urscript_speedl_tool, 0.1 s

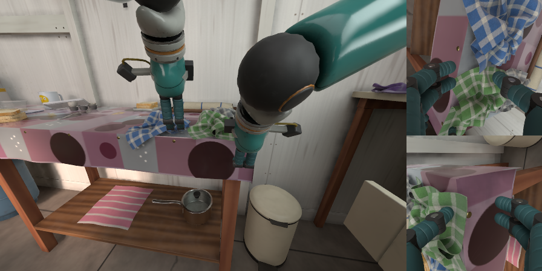R 97 149 322, 11 67 73, -8 74 -67, 52, tips 0 -35 146, 12 34 147, -12 34 147. L -67 66 337, -6 77 63, -8 -64 77, 46, tips 0 32 146, 12 -31 147, -12 -31 147. Base. Head 9 20. Camera 938, 0 35 94, 100 0 0

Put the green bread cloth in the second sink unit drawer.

speedl(in_tool([0.000, 0.020, -0.027, 0.00, 0.00, 0.00]), a=5) # right
rq_move(152) # right
set_thumb([0.000, 0.000, 0.000]) # right
set_index([0.000, 0.000, 0.000]) # right
set_middle([0.000, 0.000, 0.000]) # right
speedl(in_tool([0.000, 0.000, 0.000, 0.00, 0.00, 0.00]), a=5) # left
rq_move(163) # left
set_thumb([0.000, 0.000, 0.000]) # left
set_index([0.000, 0.000, 0.000]) # left
set_middle([0.000, 0.000, 0.000]) # left
set_base([0.000, 0.000, 0.00])
set_head([0.00, 0.00])
